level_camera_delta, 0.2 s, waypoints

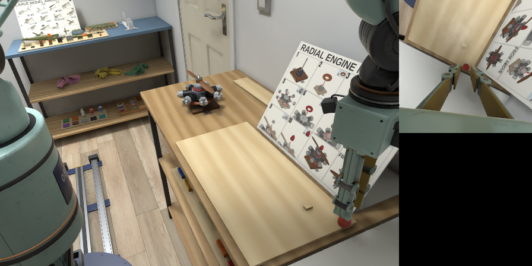R 264 478 453, -2 100 2, 75 0 66, 34. Camera 1353, -5 53 84, 100 9 0

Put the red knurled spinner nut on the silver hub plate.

R501500501499500499500
